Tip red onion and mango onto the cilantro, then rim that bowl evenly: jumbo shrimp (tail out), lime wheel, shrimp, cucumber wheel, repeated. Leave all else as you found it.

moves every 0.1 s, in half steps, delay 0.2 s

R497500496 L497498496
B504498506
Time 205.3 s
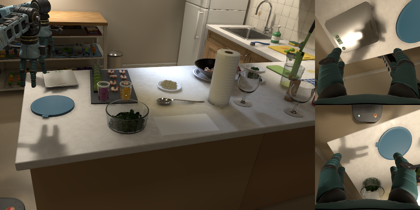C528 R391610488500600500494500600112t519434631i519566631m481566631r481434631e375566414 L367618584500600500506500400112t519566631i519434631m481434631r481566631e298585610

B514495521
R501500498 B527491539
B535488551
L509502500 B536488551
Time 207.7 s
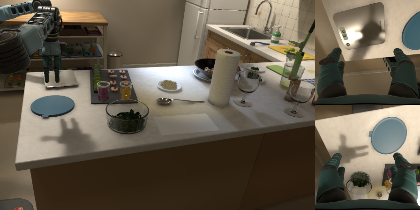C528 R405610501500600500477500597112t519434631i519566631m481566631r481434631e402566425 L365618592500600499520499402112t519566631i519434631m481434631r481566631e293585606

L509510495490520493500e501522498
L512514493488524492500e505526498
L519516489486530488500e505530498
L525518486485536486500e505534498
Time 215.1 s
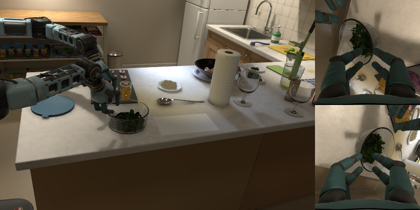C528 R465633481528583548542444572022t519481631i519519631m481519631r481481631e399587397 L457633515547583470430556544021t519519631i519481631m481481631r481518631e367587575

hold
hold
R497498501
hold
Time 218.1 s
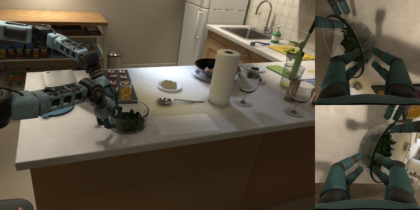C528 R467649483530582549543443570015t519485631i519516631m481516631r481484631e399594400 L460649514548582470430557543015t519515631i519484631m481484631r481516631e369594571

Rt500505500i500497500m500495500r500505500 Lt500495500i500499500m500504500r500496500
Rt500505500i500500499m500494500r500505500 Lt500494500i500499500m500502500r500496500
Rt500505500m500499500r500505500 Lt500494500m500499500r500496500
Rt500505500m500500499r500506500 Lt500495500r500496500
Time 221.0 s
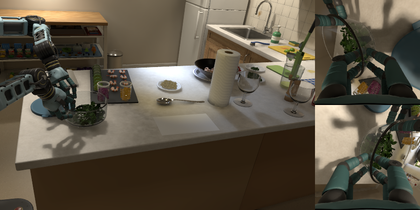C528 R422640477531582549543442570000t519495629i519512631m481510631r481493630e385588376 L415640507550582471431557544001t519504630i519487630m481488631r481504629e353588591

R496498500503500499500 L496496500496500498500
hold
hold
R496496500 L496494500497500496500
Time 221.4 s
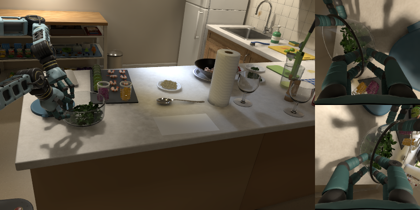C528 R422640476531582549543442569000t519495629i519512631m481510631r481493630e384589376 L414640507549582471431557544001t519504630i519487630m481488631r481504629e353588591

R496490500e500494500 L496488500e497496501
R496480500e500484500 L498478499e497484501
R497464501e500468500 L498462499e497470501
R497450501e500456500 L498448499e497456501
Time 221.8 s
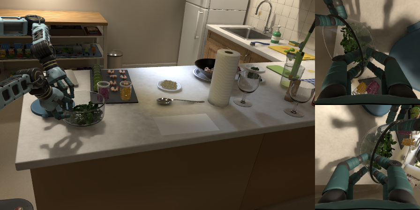C528 R422639476531582549543442569000t519495629i519512631m481510631r481493630e384588376 L414639507550582471431558544001t519504630i519487630m481488631r481504629e353587591

R496436500e500446500 L496434500e497446501
R496436500e500446500 L496434500e496446503
R496438500e500448500 L496436500e497446501
R497446501t499518490e500452500 L497446501m501536475r501471479e497452501
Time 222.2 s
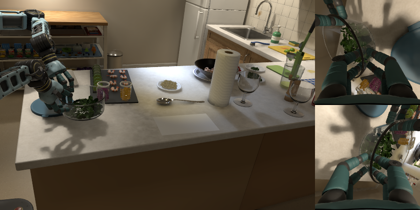C528 R422630476531582549543442569000t519495629i519512631m481510631r481493630e384579376 L414630507550582471431558544001t519504630i519487630m481488631r481504629e353579592

R497448501e500452500 L497446501e497452501
R497450501e500452500 L497448501e497454501
R497450501e500452500 L497448501e497454501
R496450500e500452500 L496448500e497454501
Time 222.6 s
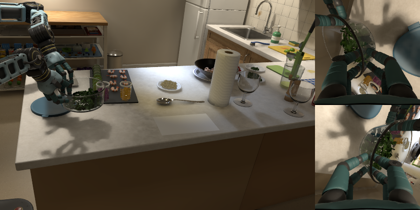C528 R422621476531582549543442569000t519495629i519512631m481510631r481493630e384571376 L414621507550582471431558544001t519504630i519487630m481488631r481504629e353570592

R496450500e500454500 L496448500e497454501
R496452500e500456500 L496450500e498456499
R497454501e500458500 L498452499e497458501
R497450501e500454500 L498448499e497454501
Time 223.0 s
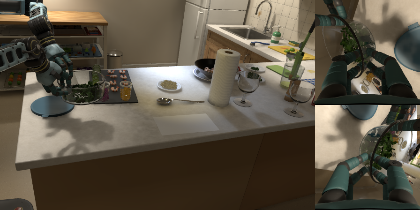C528 R422613476531582549543442569000t519495629i519512631m481510631r481493630e384563376 L414613507550582471431558544001t519504630i519487630m481488631r481504629e353562592

R497446501e500448500 L497444501e497450501
R496446500e500448500 L496442500e497448501
R496450500e500450500 L496448500e497452501
R496458500e500454500 L496458500e497456501
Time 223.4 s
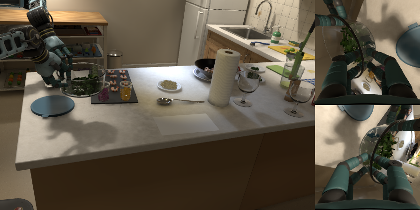C528 R422605476531582549543442569000t519495629i519512631m481510631r481493630e384555376 L414605507550582471431558544001t519504630i519487630m481488631r481504629e353554592

R496472500t499517491i501464474m501462472r501533475e500466500 L496470500t499477486i501535476m501536475r501471480e497470501
hold
hold
hold
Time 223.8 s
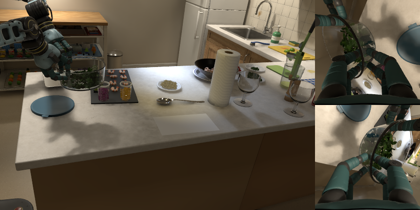C528 R422600476531582549543442569000t519495629i519511630m481510631r481493630e384548376 L414600507550582471431558544001t519504630i519487630m481488631r481504629e353548591

R497496501502500496500
B499503499
B497507497
B494513495
B492519494
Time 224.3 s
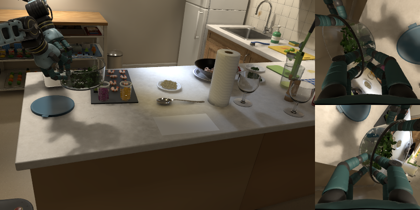C528 R422600477532581549543442569000t519495629i519511630m481510631r481493630e383548377 L414600507550582471431558544001t519504630i519487630m481488631r481504629e352548592

L493494505 B489525492
B487530489
Li501535476m501536474r501471480 B485535487
B484540486
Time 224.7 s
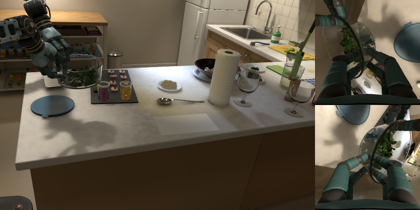C528 R416600481533581548544442568000t519495629i519511630m481510631r481493630e375548383 L409600512549582470432558545001t519504630i519487630m481488631r481504629e349548600

B482545485
Li501535476m501536474r501472480 B480549483
B478553481
Li501535476m501536474r501472481 B476557479
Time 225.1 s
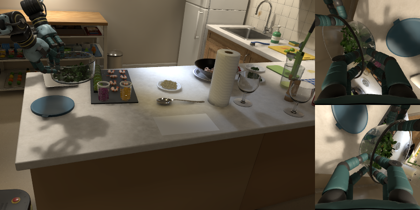C528 R406600492535581547547442566000t519495629i519511630m481510631r481493630e360548396 L401600523548582468434558548001t519504630i519487630m481488631r481504629e343548613

Li501535476m501536474r501472481 B475561478
Li501535476m501536474r501472481 B474564478
Rt499516491i501464473m501462471r501534474 Li501535476m501536474r501472481 B473566477
Li501535476m501536474r501472481 B472568476
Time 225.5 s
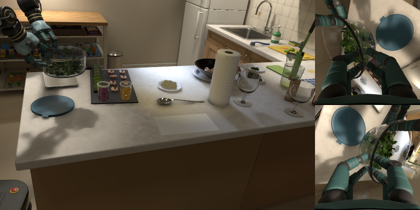C528 R392600507537581545551442563000t519495629i519511630m481510631r481493630e340548414 L388600538546582465437558552001t519504630i519487630m481488631r481504629e336548632

Li501535476m501536474r501472481 B472571475
Li501535476m501536474r501472481 B471572474
Lt498478486i501535475m501536474r501472481 B471573474
Li501535475m501536474r501472481 B470573474
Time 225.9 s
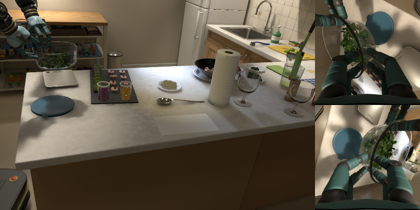C528 R377600526540581542555442560000t519495629i519511630m481510631r481493630e318548438 L375600557543582462441558556001t519504630i519487630m481488631r481504629e330548655

Li501535475m501536474r501472481 B470574474
Li501535476m501536474r501472481 B470573474
Li501535475m501536473r501472481 B471572475
Li501536475m501536473r501472481 B472570475
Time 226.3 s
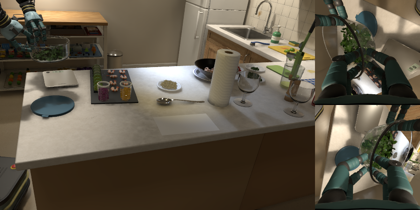C528 R362600547544581539559442556000t519495629i519511630m481510631r481493630e297548463 L363600579540582459445558560001t519504630i519487630m481488631r481504629e325548680

Li501536475m501536473r501472481 B472569476
Li501535475m501536473r501472481 B473567476
Li501535475m501536473r501472481 B474564477
Li501535475m501536473r501472481 B475561478
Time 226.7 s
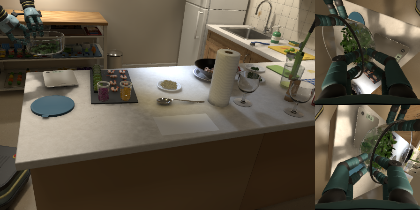C528 R349600569546581536563442551000t519495629i519511630m481510631r481493630e279548489 L353600600537582456449558564001t519504630i519487630m481488630r481505629e322548703

R496498498503500499500 Li501535475m501536473r501472481 B476558480
R496498498 Li501536475m501536473r501472481 B478554481
Rt499516492i501464473m501462471r501534474 Li501536475m501536473r501472481 B480550482
L498496499496498498500i501536475m501536473r501472481 B481545484
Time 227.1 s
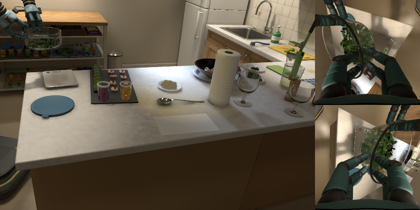C528 R340600588548581533566442547000t519495629i519511630m481510631r481493630e265548512 L345600619535582454453558567001t519504630i519487630m481488630r481505629e321548723

Li501536475m501536473r501472481 B483541486
L496496498i501535475m501536473r501472481 B485535488
L496496498496500498500i501535475m501536473r501472481 B487530489
Li501535475m501536473r501472481 B489525491
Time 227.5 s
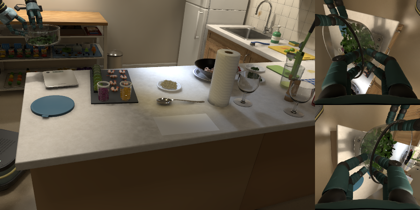C528 R333600603549581531568442544000t519495629i519511630m481510631r481493630e256548529 L340600634533581452456558569001t518504630i519487630m481488630r481505629e320548737

Li501535475m501536473r501472482 B492520493
Li501535475m501536473r501472482 B494514495
Li501536475m501536473r501472482 B497509497
Li501536475m501537473r501472482
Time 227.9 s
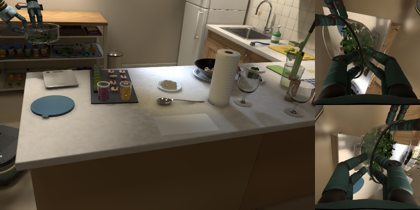C528 R330599611550581530569442542000t519495629i519511630m481510631r481493630e251548538 L337600641532581451458558570001t519504630i519487630m481488630r481505630e320548744

Lt499478487i501535475m501537473r501472482 B502503498
Li501535475m501536473r501472482 B506506497
Li501535475m501536473r501472482 B510511495
Li501536475m501537473r501472482 B514515494
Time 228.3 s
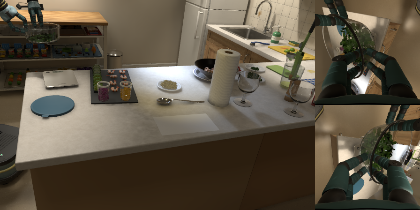C528 R330600611550581530570442542000t519495629i519511630m481510631r481493630e252548539 L338600642531581451458558570001t519504630i519487630m481488630r481505630e322548746

Li501536475m501537473r501473482 B518520492
Li501536475m501537473r501473482 B523524490
Li501535475m501536473r501472482 B526528488
Li501535475m501536473r501472482 B529531487
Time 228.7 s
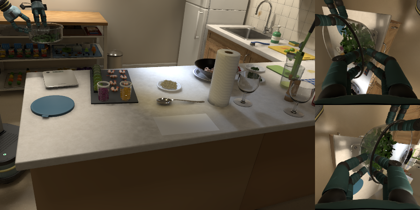C528 R337600614551581529570442540000t519495629i519511630m481510631r481493630e258548544 L345600645530581451460558571001t519504630i519487630m481488630r481505630e332548749

Li501536475m501537473r501473482 B533535485
Li501536475m501537473r501473482 B536538483
Rt499515493i501464473m501462471r501534474 Li501536475m501537473r501473482 B539541482
Li501536475m501537473r501473482 B542544482
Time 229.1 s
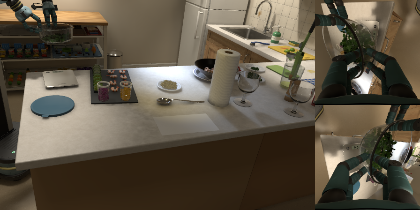C528 R350600619552581527572442538000t519495629i519511630m481510631r481493630e268548553 L359600650528581449463558572001t519504630i519487630m481488630r481505630e352548755

Li501536475m501537473r501473482 B545547480
Li501535475m501537473r501473482 B547549479
Li501535475m501537473r501473482 B549551478
Li501536475m501537473r501473483 B551553478
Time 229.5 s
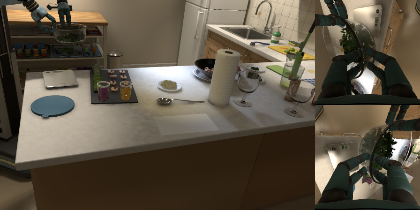C528 R369600626553581524574442534000t519495630i519511630m481510631r481493630e284548565 L380600656526581448467558574001t519504630i519487630m481488630r481505630e379548761

Ri501464473m501462471r501534474 Li501536475m501537473r501473483 B552555476
Li501536475m501537473r501473483 B553556476
Ri501464473m501462471r501534474 Li501536475m501537473r501473483 B554557476
Ri501464473m501462471r501534474 Li501536475m501537473r501473483 B555557476
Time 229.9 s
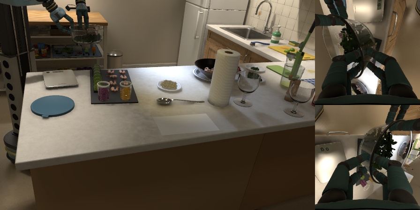C528 R392600633555581520576442529000t519495630i519511630m481510631r481493630e303548577 L404600662522581446472558576001t519504630i519487630m481488630r481505630e411548767

Ri501464473m501462471r501534474 Li501536475m501537473r501473483 B555557475
Ri501464473m501462471r501534474 Li501536475m501537473r501473483 B555557475
Ri501464473m501462471r501534474 L497496501496500498500i501536475m501537473r501473483 B554557475
Ri501464473m501462471r501534474 Li501536475m501537473r501473483 B554556476
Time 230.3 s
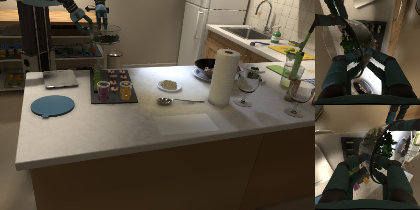C528 R417600639556581516578442523000t519495630i519511630m481510631r481493630e325548589 L432600666518581445477558578001t519504630i519487630m481488630r481505630e445548771

Ri501464473m501462471r501534474 Li501536475m501537473r501473483 B553555477
Ri501464473m501462471r501534474 Li501536475m501537473r501473483 B551553477
Ri501464473m501462471r501534474 Li501536475m501537473r501473483 B549552477
Ri501464473m501462471r501534474 Li501536475m501537473r501473483 B547550478
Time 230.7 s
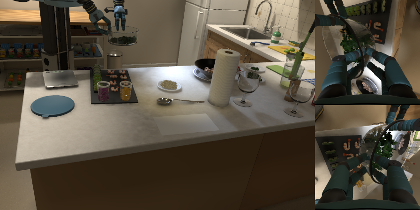C528 R442600642557581512579442518000t519495630i519511630m481510631r481493630e346548599 L458600669515581444483558579001t519504630i519487630m481488630r481505630e478548772

Ri501464473m501462471r501534474 Li501536475m501537473r501473483 B546548480
Ri501464473m501462471r501534474 Li501536475m501537473r501473483 B543545481
Ri501464473m501462471r501534474 Li501536475m501537473r501473483 B540542482
Ri501464473m501462471r501534474 Li501536474m501537472r501473483 B537539483
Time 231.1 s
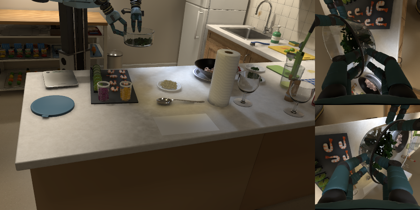C528 R463600644558581509580442513000t519495630i519511630m481510631r481493630e365548606 L482600670511581443488558580001t519504630i519487630m481488630r481505630e507548771

Ri501463473m501462471r501534474 Li501536474m501537472r501473483 B534536485
Ri501464473m501462471r501534474 Li501536474m501537472r501473483 B531533486
Ri501464473m501462471r501534474 L495494502i501536474m501537472r501473483 B527529488
Ri501464472m501462470r501534473 Li501536474m501537472r501473483 B523525489
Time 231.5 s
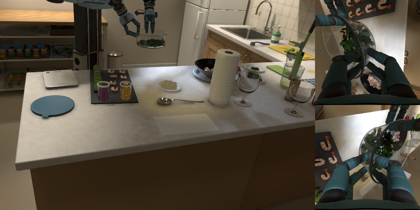C528 R481600644558581506581442509000t519494630i519511630m481510631r481493630e380548611 L500600669509581442491558581001t519504630i519487630m481488630r481505630e529548770

Ri501464472m501462470r501534473 Li501536474m501537472r501473483 B519521491
Ri501464473m501462471r501534474 Li501536474m501537472r501473483 B516517493
Ri501464472m501462471r501534474 Li501536474m501537472r501473483 B512512495
Li501536474m501537472r501473483 B508508497
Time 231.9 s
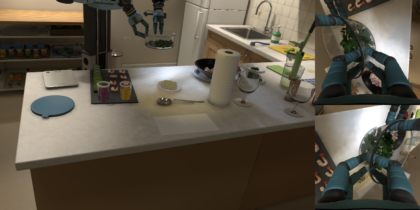C528 R491600644558581504581442507000t519494630i519511630m481509631r481493630e388548614 L511600668507581442494558581001t519504630i519487630m481488630r481505630e542548768

Li501536474m501537472r501473483
Li501536474m501537472r501473483
Li501536474m501537472r501473483
Li501536474m501537472r501473483
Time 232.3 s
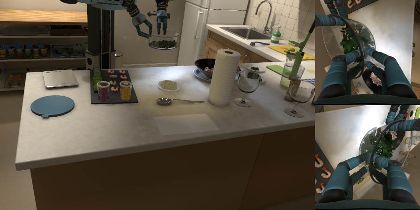C528 R495600644558581504581442506000t519494630i519511630m481509631r481493630e391548614 L515600668506581442494558581001t519504630i519487630m481488630r481505630e545548768

Li501536474m501537472r501473483
Li501536474m501537472r501473483
Li501536474m501537472r501473483
Li501536474m501537472r501473483
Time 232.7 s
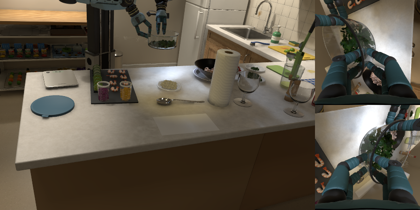C528 R494600644558581504581442506000t519494630i519511630m481509631r481493630e391548614 L514600668507581442494558581001t519504630i519487630m481488630r481505630e545548768

Li501536474m501537472r501473483
Li501536474m501537472r501474483
Li501536474m501537472r501474483
Li501536474m501537472r501474483
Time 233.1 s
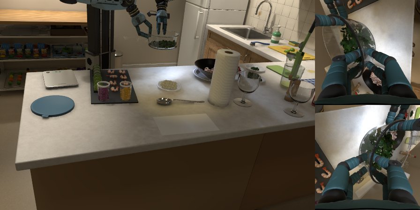C528 R494600644558581504581442506000t519494630i519511630m481509631r481493630e391548614 L514600668507581442494558581001t519504630i519487630m481488630r481505630e545548768

Li501536474m501537472r501474483
R496502504501500498500 L496502504498500499500i501536474m501537472r501474483
R487516505 L488516505i501536474m501537472r501474484
R477536506 L477534506i501536474m501537472r501474484
R465558507 L467556508i501536474m501537472r501474483
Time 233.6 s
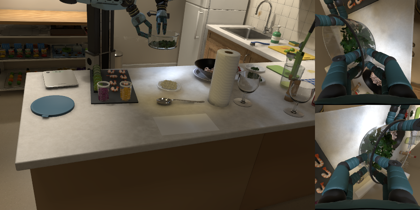C528 R494600644558581504581442506000t519494630i519511630m481509631r481493630e390549614 L514600668507582443495558581001t519504630i519487630m481488630r481505630e545549767

R457574510 L457572510i501536474m501537472r501474483
R450586511 L452586512i501536474m501537472r501474484
R447592512 L447590512i501536474m501537472r501474484
R445596511 L446594514i501536474m501537472r501474484e480558477
